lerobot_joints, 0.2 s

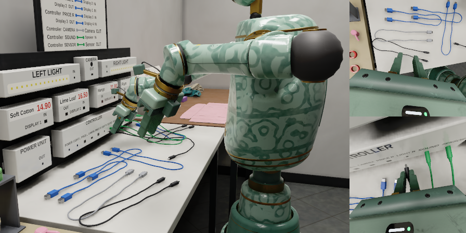R joints 72 25 -81 90 66 -95 106, 590 -121 71, 51 -8 -86, -17 -99 0, 11. L joints 90 103 -87 139 103 -67 27, 362 351 202, 43 -25 -87, -50 -87 1, 28. Torso joints 334. Base. Camera 198 1179 425, 11 -97 -22, -99 -11 0
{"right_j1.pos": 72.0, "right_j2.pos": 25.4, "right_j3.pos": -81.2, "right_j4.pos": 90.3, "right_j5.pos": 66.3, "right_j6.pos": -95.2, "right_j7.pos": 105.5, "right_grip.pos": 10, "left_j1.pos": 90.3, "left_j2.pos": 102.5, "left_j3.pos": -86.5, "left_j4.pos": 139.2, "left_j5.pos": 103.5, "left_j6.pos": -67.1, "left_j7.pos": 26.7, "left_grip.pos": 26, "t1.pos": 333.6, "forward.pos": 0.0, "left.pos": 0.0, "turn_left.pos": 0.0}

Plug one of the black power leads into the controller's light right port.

{"right_j1.pos": 71.9, "right_j2.pos": 25.3, "right_j3.pos": -81.2, "right_j4.pos": 90.0, "right_j5.pos": 66.1, "right_j6.pos": -94.9, "right_j7.pos": 105.2, "right_grip.pos": 0, "left_j1.pos": 90.3, "left_j2.pos": 102.5, "left_j3.pos": -86.5, "left_j4.pos": 139.2, "left_j5.pos": 103.5, "left_j6.pos": -67.1, "left_j7.pos": 26.6, "left_grip.pos": 26, "t1.pos": 333.6, "forward.pos": 0.0, "left.pos": 0.0, "turn_left.pos": 0.0}
